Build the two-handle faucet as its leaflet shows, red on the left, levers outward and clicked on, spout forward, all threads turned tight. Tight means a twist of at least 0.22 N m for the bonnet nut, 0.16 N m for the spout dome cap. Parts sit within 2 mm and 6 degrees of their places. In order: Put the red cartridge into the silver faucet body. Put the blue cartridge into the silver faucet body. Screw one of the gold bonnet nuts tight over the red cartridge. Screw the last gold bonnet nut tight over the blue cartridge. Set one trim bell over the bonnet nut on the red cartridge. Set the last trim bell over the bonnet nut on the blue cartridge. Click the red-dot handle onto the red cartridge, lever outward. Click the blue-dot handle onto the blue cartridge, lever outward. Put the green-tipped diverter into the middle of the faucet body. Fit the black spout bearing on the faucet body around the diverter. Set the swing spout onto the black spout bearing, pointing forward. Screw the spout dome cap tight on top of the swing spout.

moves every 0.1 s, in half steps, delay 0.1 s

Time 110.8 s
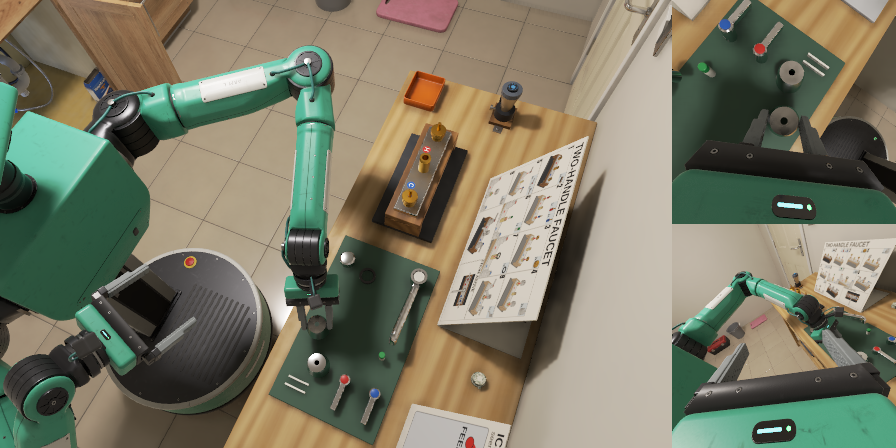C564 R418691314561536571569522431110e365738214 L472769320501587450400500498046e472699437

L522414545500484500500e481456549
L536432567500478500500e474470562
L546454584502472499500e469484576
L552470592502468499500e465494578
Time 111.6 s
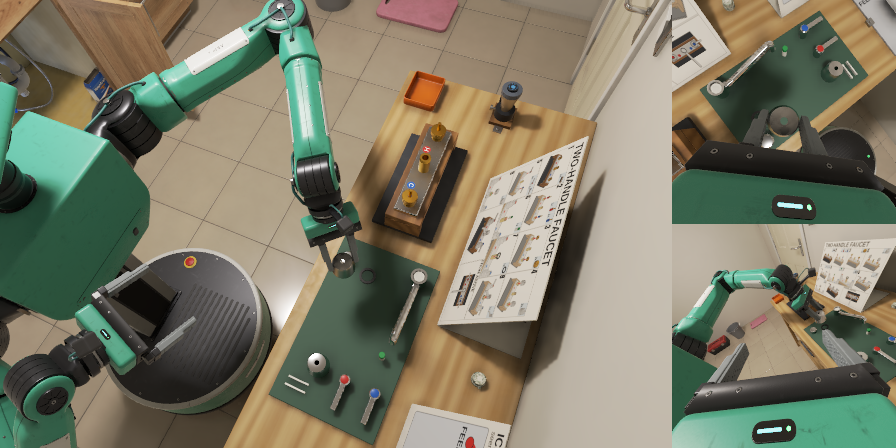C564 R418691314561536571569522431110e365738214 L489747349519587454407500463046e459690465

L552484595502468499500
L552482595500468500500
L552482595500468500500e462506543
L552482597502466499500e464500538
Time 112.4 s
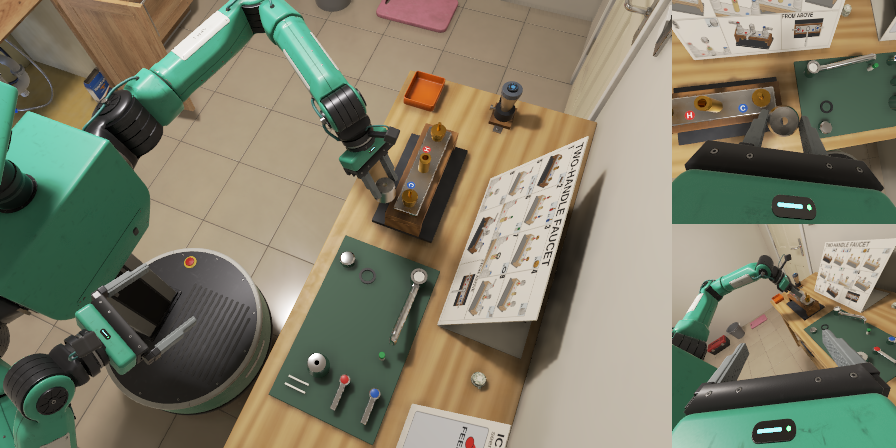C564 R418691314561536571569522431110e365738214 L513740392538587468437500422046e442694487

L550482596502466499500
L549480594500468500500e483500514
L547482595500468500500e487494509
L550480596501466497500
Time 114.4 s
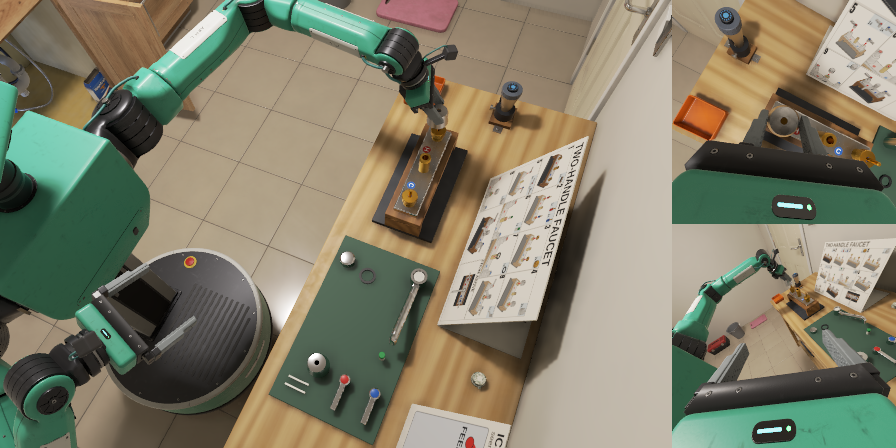C564 R418691314561536571569522431110e365738214 L547741439549587495489500401046e439696489

L499530498
L496526500
L497516499
L497506499
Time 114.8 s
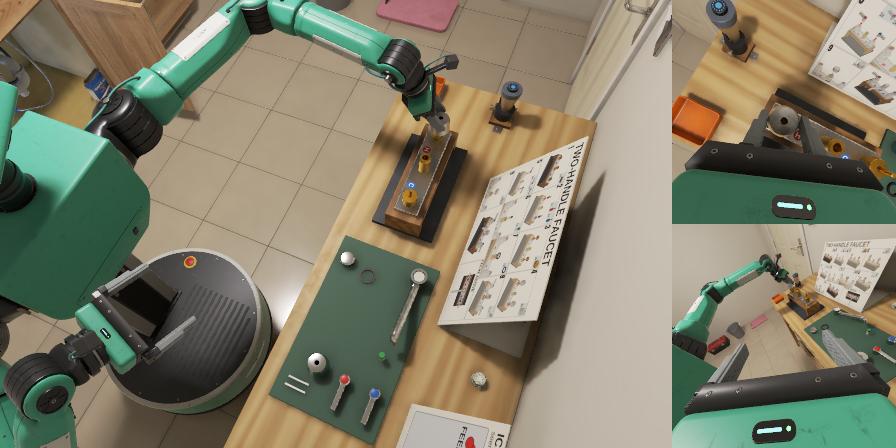C564 R418691314561536571569522431110e365738214 L547747439549587495489500401046e440697489

hold
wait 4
L496494497
hold
hold
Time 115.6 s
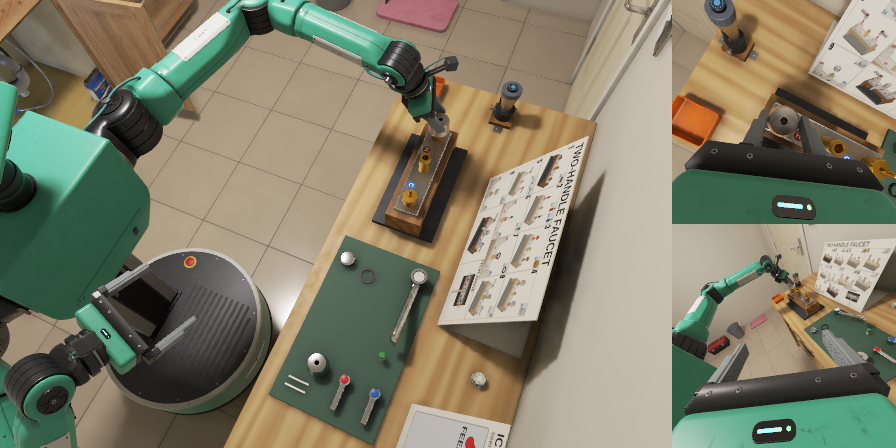C564 R418691314561536571569522431110e365738214 L547748438549587495489500401046e440697489

hold
L497500499
L497504499
L497506499
L499506498e504494495
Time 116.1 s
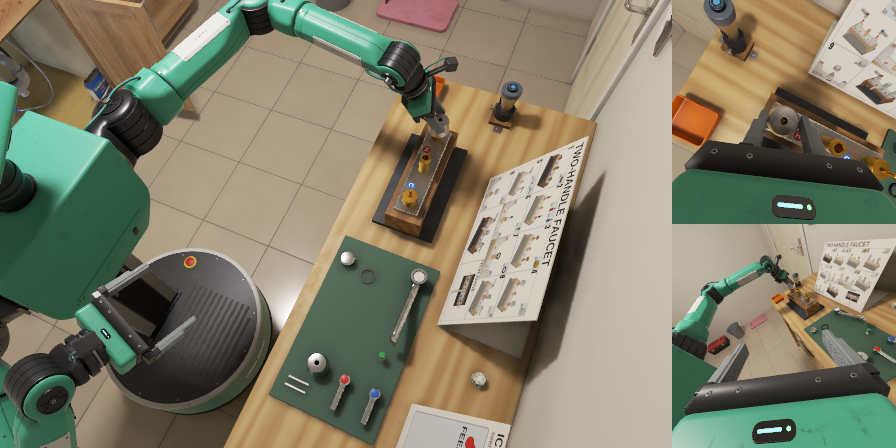C564 R418691314561536571569522431110e365738214 L547749438549587495489500401046e440698489

L499506498
L497506499
L496508500
L497506499
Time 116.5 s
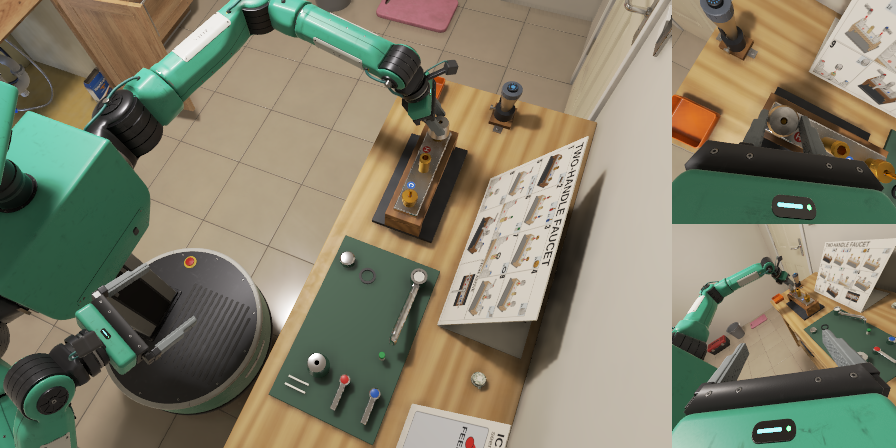C564 R418691314561536571569522431110e365738214 L548751438549587495489500401046e440697488

L497506499
L497508499
L497508499
L497506499
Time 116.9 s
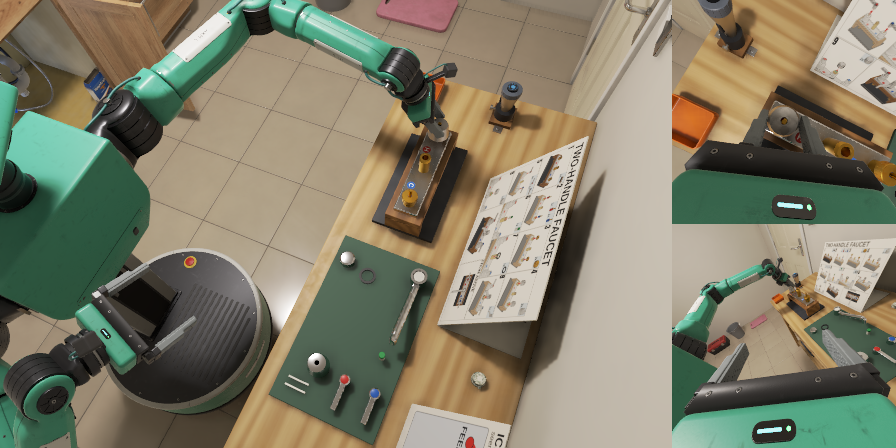C564 R418691314561536571569522431110e365738214 L548753438549587495489500401046e440698488

L497506499
L496506497
L496506497
L497506499
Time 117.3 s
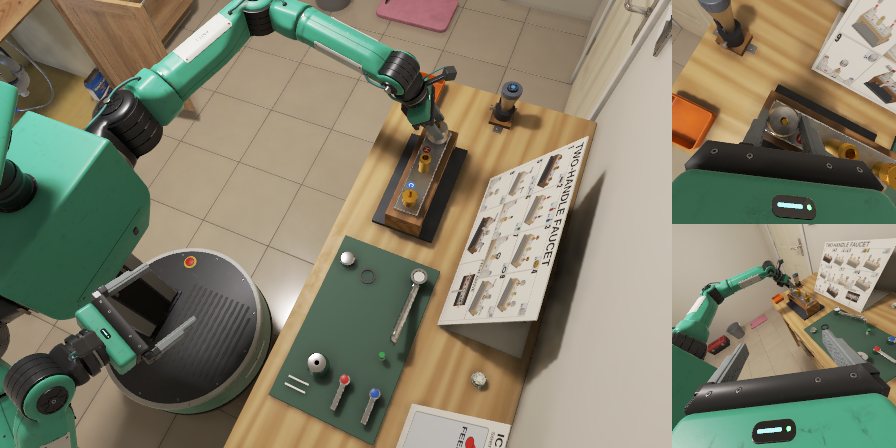C564 R418691314561536571569522431110e365738214 L547755438549587495489500401046e440698488

L497504499
hold
hold
L497500499500502500520
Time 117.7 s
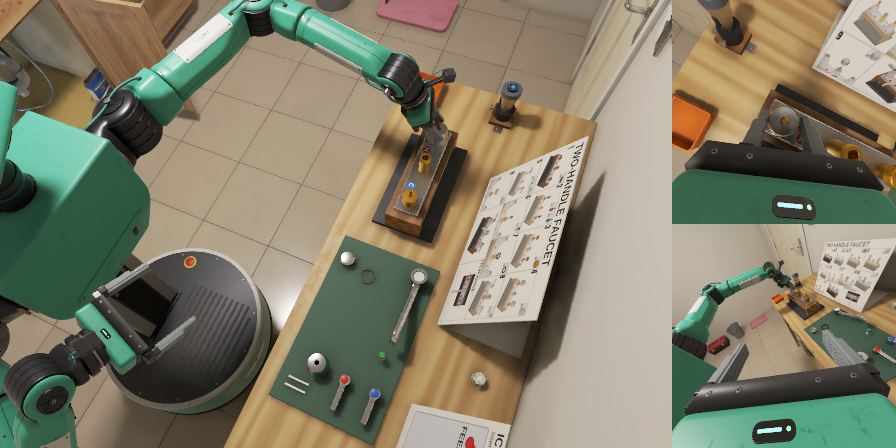C564 R418691314561536571569522431110e365738214 L547757438550587495489500401046e440698488

hold
hold
hold
L497486499
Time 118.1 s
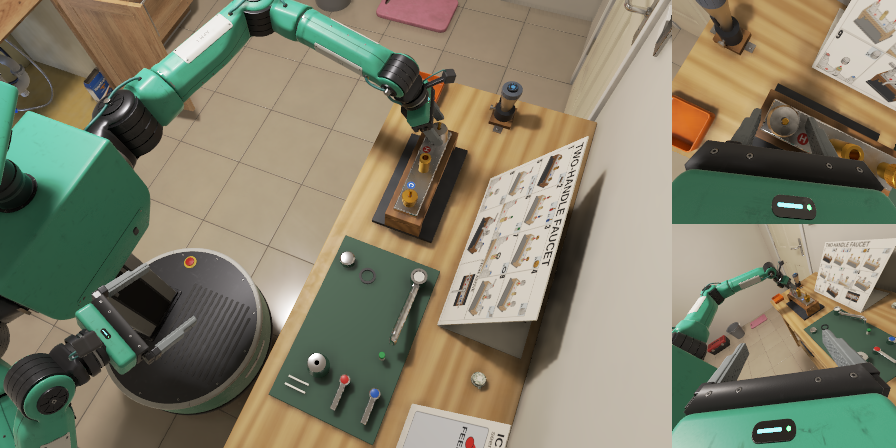C564 R418691314561536571569522431110e365738214 L547757438550587494488500401066e440698488

L497470499
L497448499
L497426499
L492410489
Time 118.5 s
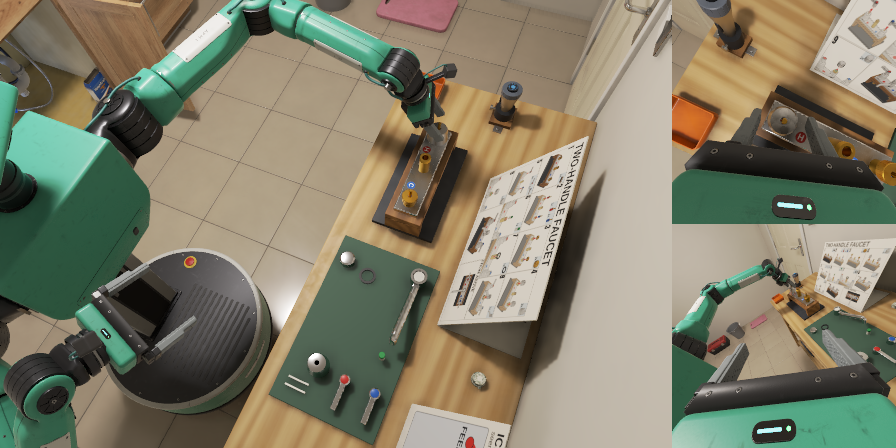C564 R418691314561536571569522431110e365738214 L547751438549587494488500401066e440698489

L483404473500502500500e505474493
L471422450500508500500
L457458425501512502500
L451492410501514502500
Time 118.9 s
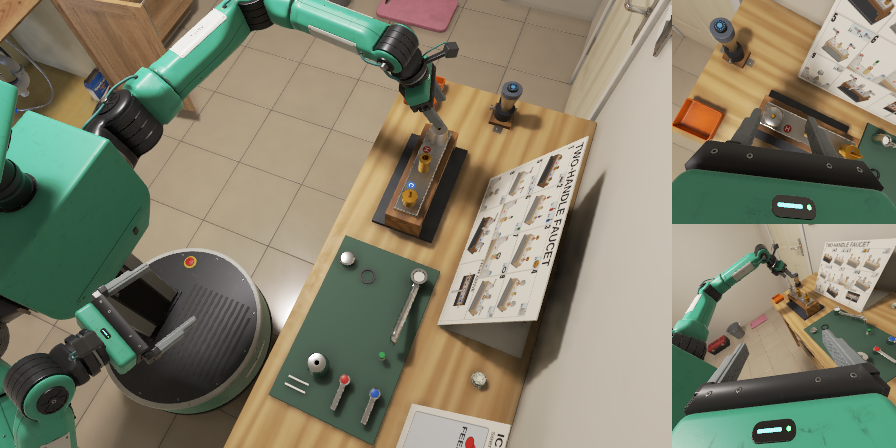C564 R418691314561536571569522431110e365738214 L544733433549587493486500401066e440693488

L451514406500514500500
L449524407500514500500
L448526408500514500500e521494480
L448524408500514500500e523490476
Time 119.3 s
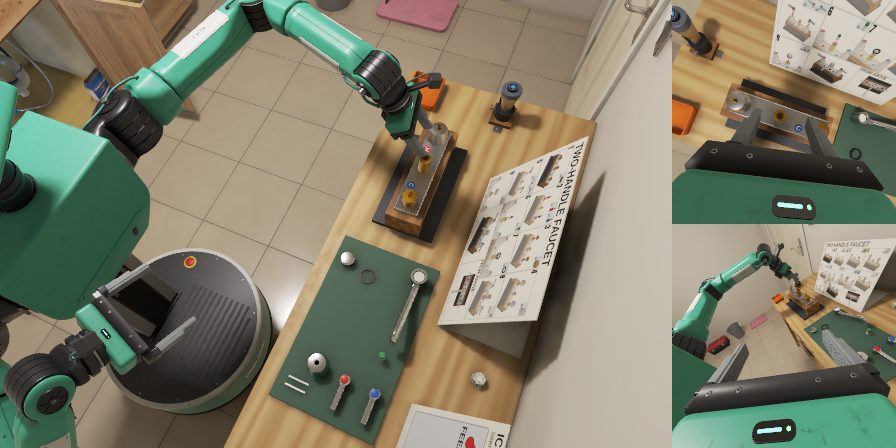C564 R418691314561536571569522431110e365738214 L534735412548587488475500403066e443693486

L448524405498516501500e528492471
L448526405498516501500e530494468
L448526408500514500500e533494464
L448524408500514500500e536496458
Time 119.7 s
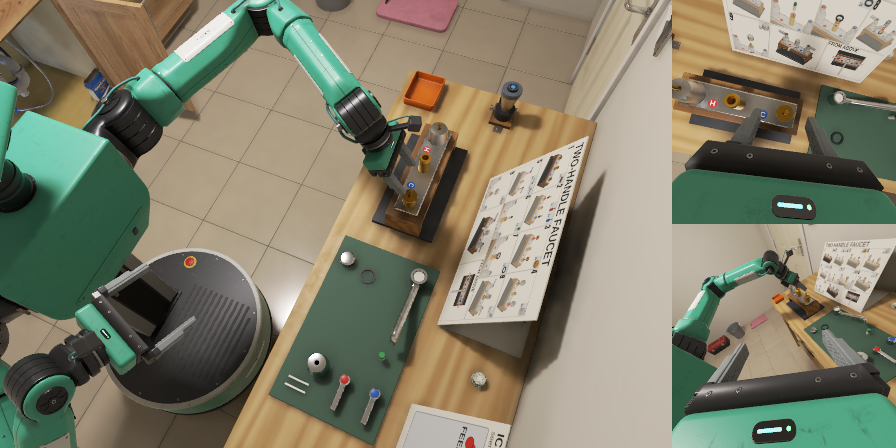C564 R418691314561536571569522431110e365738214 L522741392546587482465500406066e448691480

L448524408500514500500e537494455
L449526407500514500500e539494449
L449526407498514501500e540498444
L447526406498516501500e540500440
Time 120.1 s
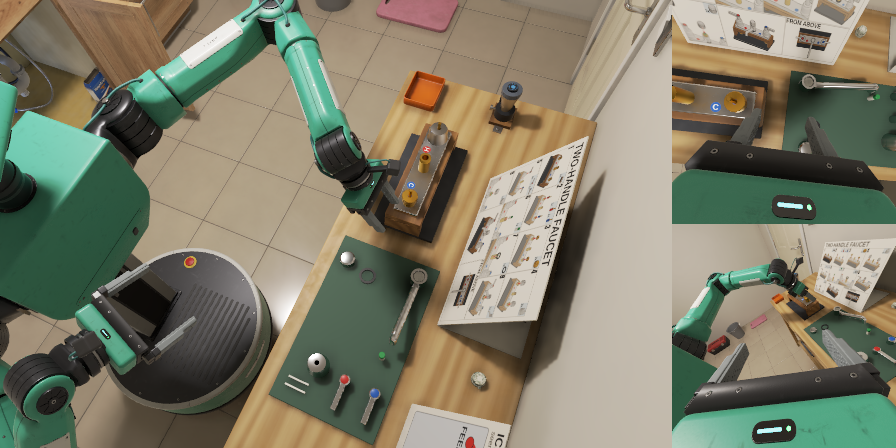C564 R418691314561536571569522431110e365738214 L511747372544587478455500411066e456690470

L448524408500516500500e540500435
L448524408500514500500e539500429
L448524408500514500500e537502425
L448524408500514500500e535504422
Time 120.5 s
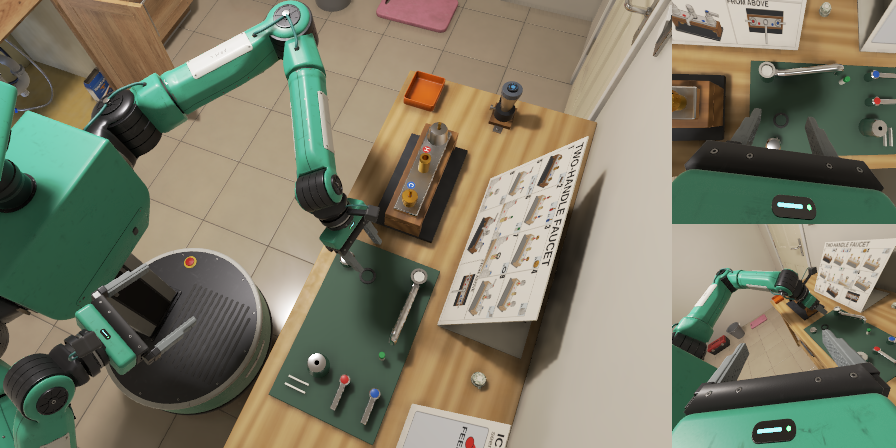C564 R418691314561536571569522431110e365738214 L500753351541587473445500416066e464690456

L447524406498514501500e533508414
L448524408498514501500e529510418
L449526410500516500500e525512416
L448526408500516500500e521512409
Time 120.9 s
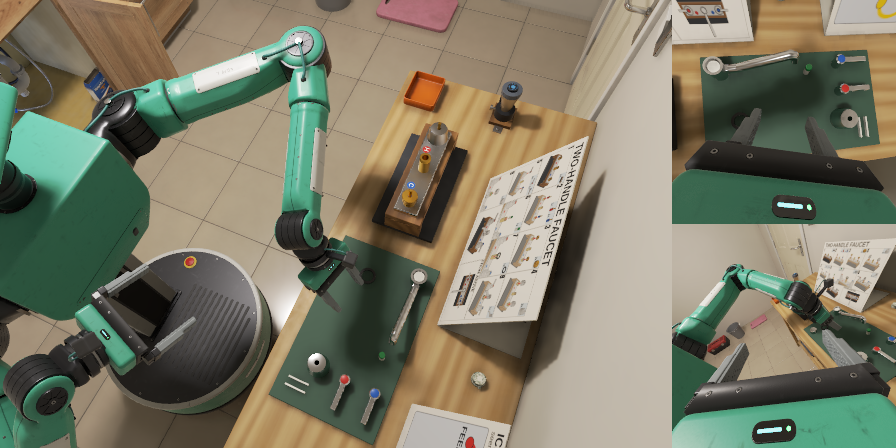C564 R418691314561536571569522431110e365738214 L489759330538587469437500423066e471691438

L449524410500514500500e517516409
L451524413498512501500e511516412
L456520424497512499500
L464516442499510498500
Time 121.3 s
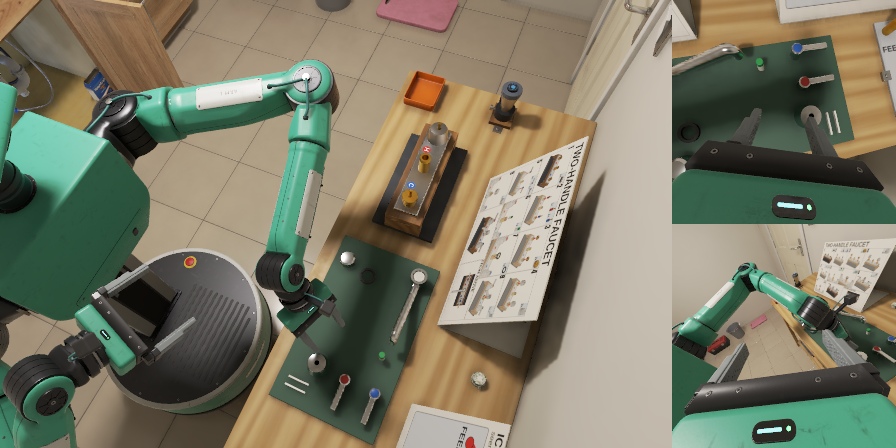C564 R418691314561536571569522431110e365738214 L478765310534587465429500430066e474693418

L474510460500508500500
L485504476
L493500492
hold
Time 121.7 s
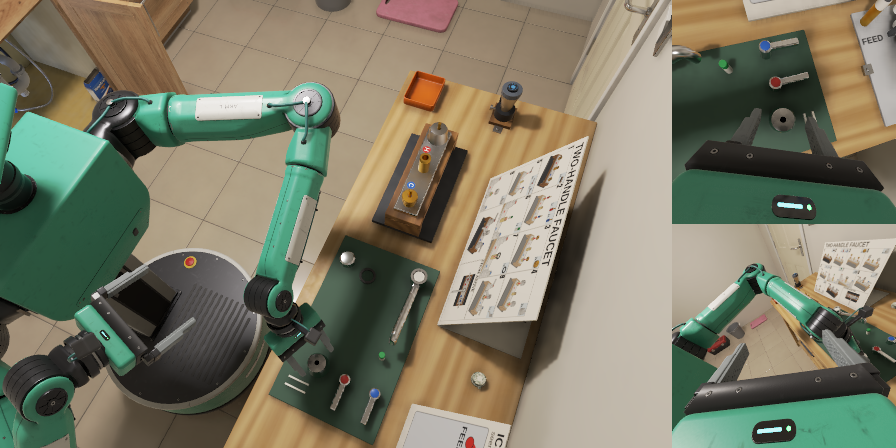C564 R418691313561536571569522431110e365738214 L472768300532587464425500434066e474696408

hold
L498498501
hold
L499500503
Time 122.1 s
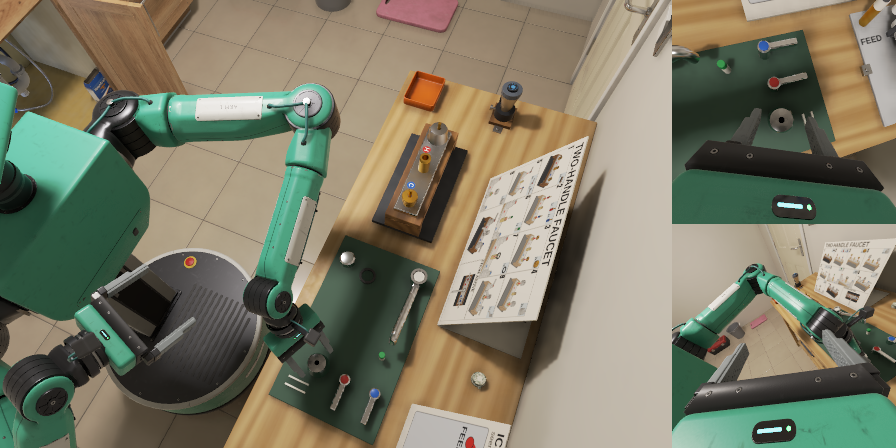C564 R418691314561536571569522431110e365738214 L472768300532587463425500434066e474696407

hold
hold
hold
L499510503
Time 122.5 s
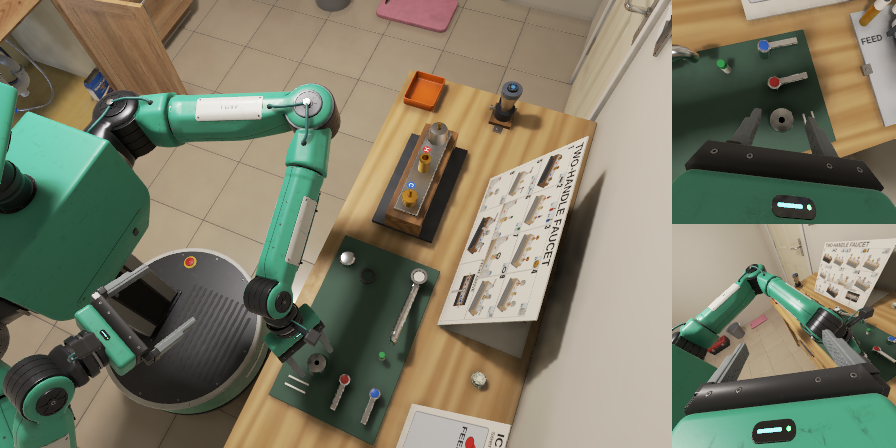C564 R418691314561536571569522431110e365738214 L472768300532587463425500434066e474696408

L499522503
L501528502
L498530501
L498528501
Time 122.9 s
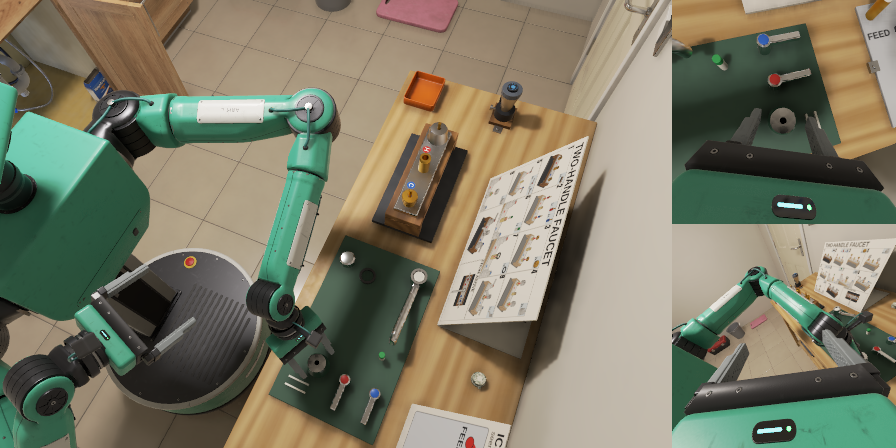C564 R418691314561536571569522431110e365738214 L472773300532587463425500434066e474699407

L499522503e500510496
hold
L498500501
L498498501
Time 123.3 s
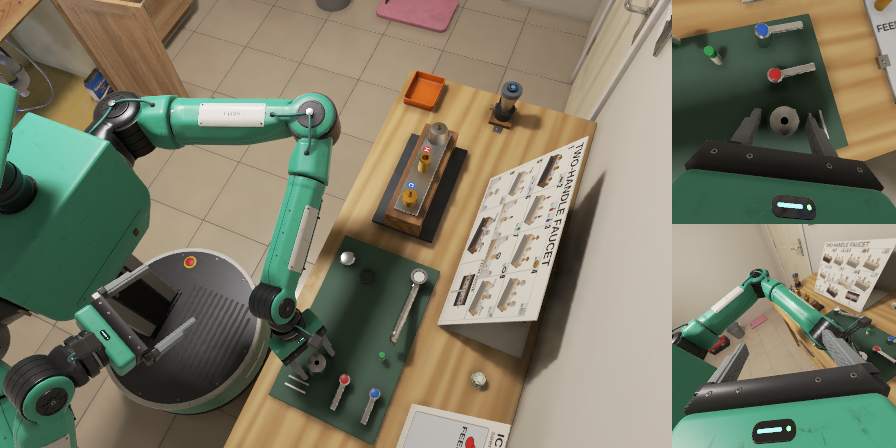C564 R418691313561536571569522431110e365738214 L472777300532587463425500434066e474701406

L498498501498500501460
L499498503498500501460
L499498503499500498460
L498498501499500498490
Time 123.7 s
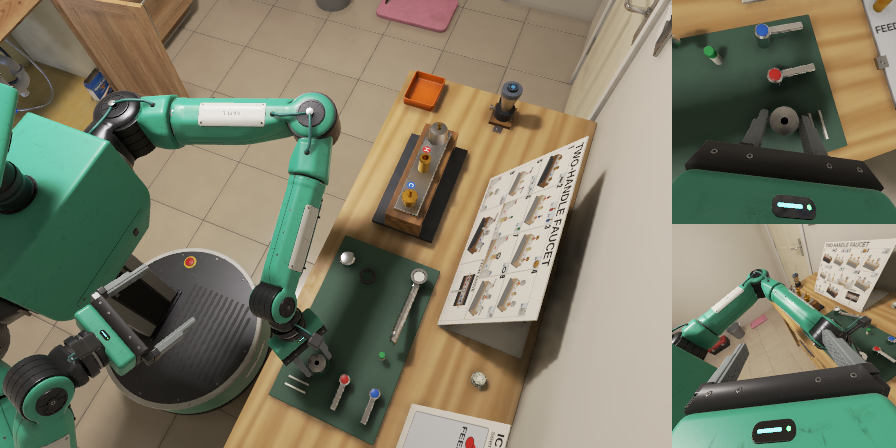C564 R418691314561536571569522431110e365738214 L472777300532587463425499434046e474701407

L498500501500500500490
L498500501500500500490
hold
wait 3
L499482503
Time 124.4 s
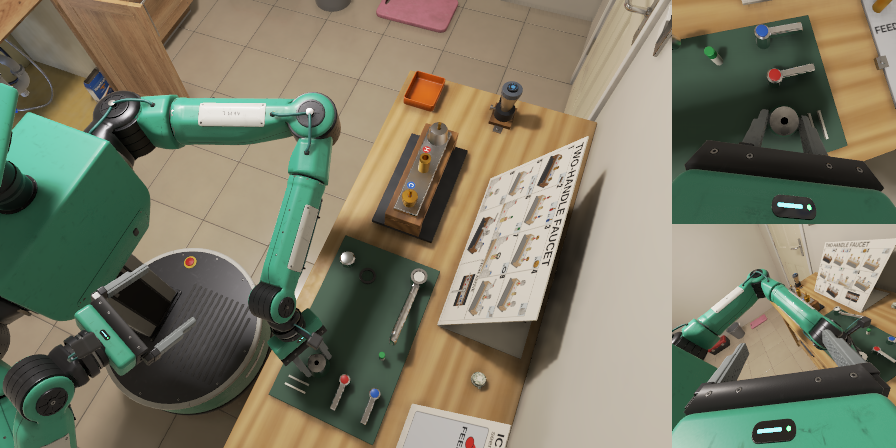C564 R418691314561536571569522431110e365738214 L472777300532587463425500434046e474702407

L502462508500498500500
L513450532500494500500
L527450558500488500500e498464556
L538454579500484500500
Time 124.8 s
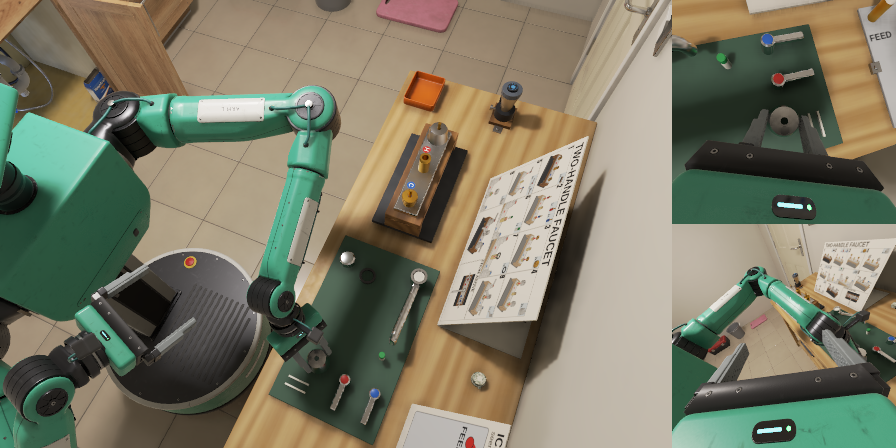C564 R418691313561536571569522431110e365738214 L473771303533587463426500433046e475698411

L545462592500480500500
L548466597500478500500
L546464598502478499500e483482586
L545464596502478499500e479476582
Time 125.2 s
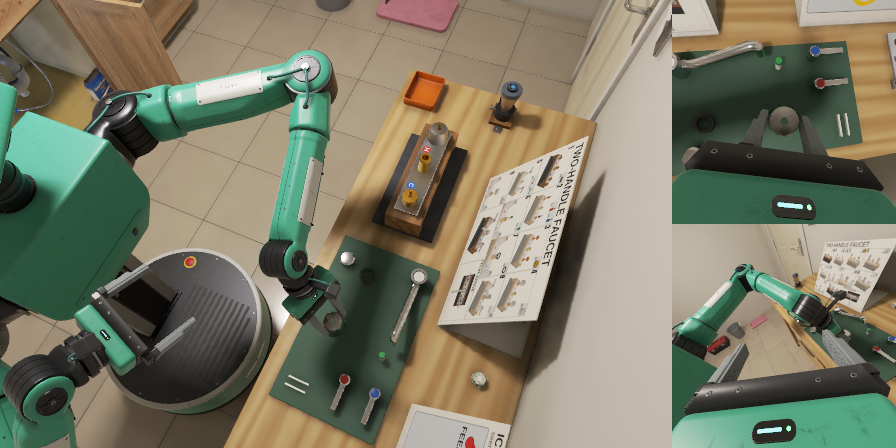C564 R418691314561536571569522431110e365738214 L483762322538587468437499423046e473693429

L545464596502478499500
L545464596501480502500
L548464597501478502500
L548464597500478500500e467490568
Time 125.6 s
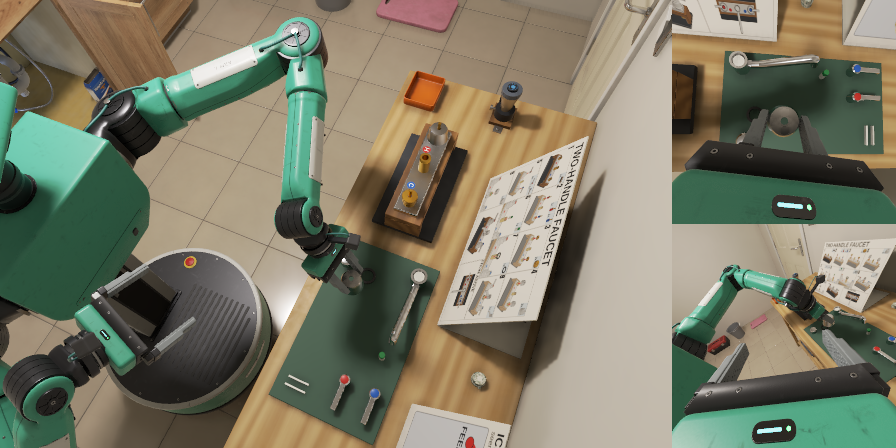C564 R418691314561536571569522431110e365738214 L494754343542587475450499414046e467690448

L546464598501478497500e464490567
L545464596502478499500e465498562
L545464596500478500500e463498559
L545464596500478500500
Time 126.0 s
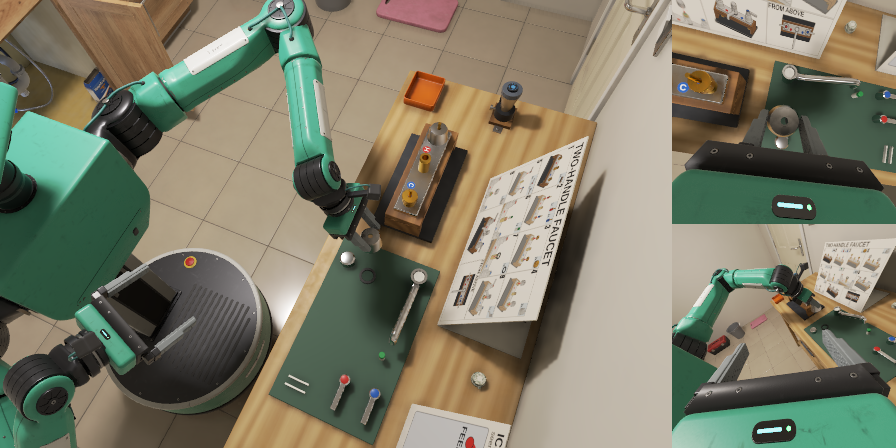C564 R418691314561536571569522431110e365738214 L505747364546587482465499406046e459688464

L542464593502480499500
L541468587502480499500
L534476575500482500500
L525488555500488500500
